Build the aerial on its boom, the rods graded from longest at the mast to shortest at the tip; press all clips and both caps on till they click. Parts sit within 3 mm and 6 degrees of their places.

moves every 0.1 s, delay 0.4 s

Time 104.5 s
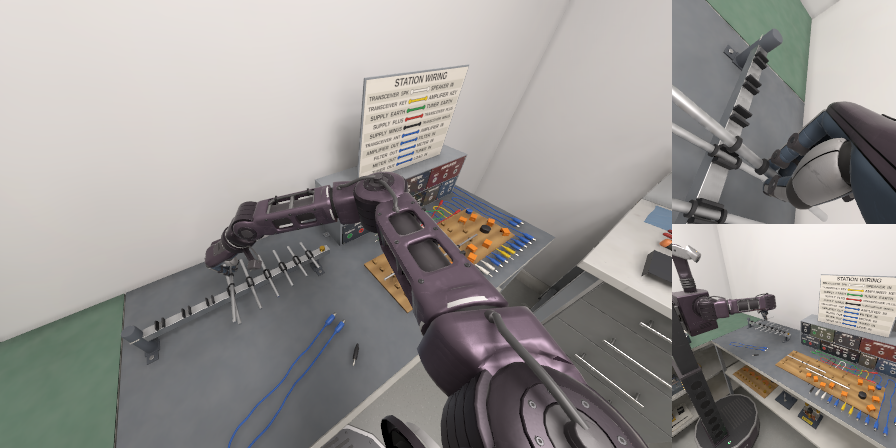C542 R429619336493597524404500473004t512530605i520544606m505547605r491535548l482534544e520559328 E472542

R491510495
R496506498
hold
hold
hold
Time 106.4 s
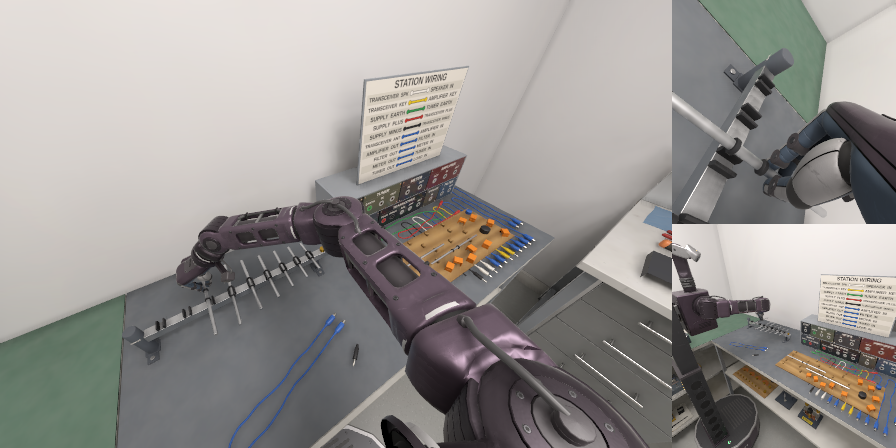C542 R414627330491597522408500462004t512530605i521544606m505548605r491535548l482534544e502568321 E472542

R500506499
R500505499
R500505499
R500504498
hold
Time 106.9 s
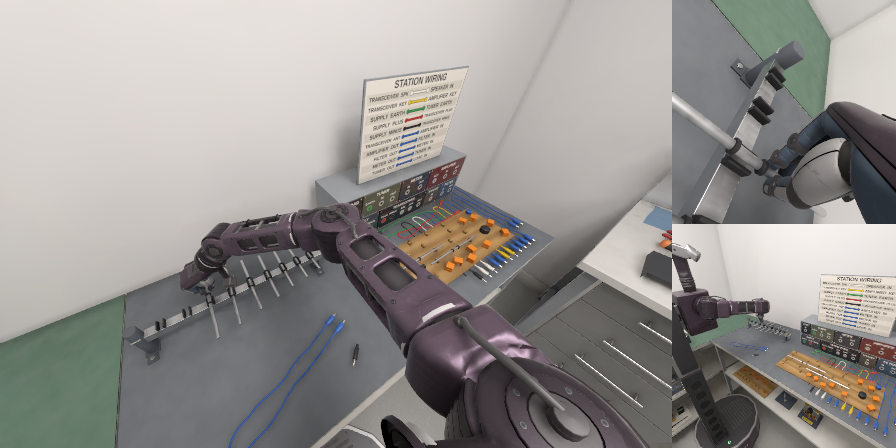C542 R414632330491597522407500462003t512530605i521544606m505548605r491535548l482534544e501571321 E472542

R500500499
hold
hold
Rt503509498i499497499m500498500
Rt501503499i500499500m500499500
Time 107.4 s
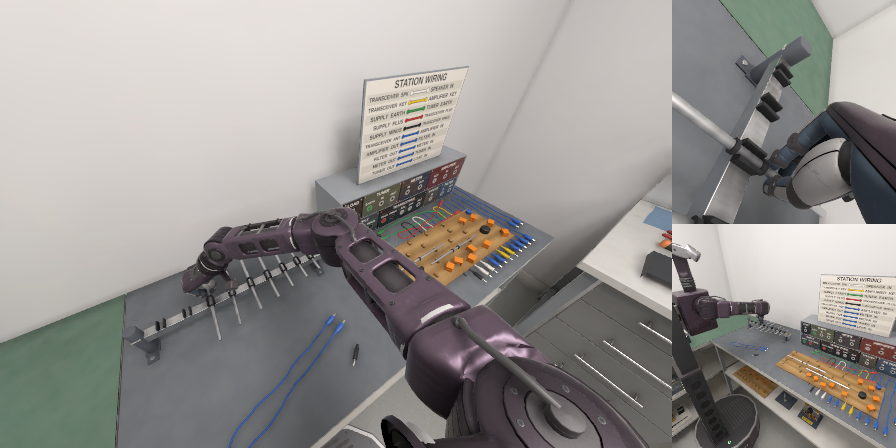C542 R414634330491597522407500462003t512530605i521544606m505548605r491535548l482534544e501572320 E472542

Rt500499500i500501501m500501500
Rt500497500i500503501m500503500
Rt500495500i500506501m500506500
Rt501494499i499513499m500507500r500499503l500499502
Rt501498499i499511499m500503500r500499504l501498503
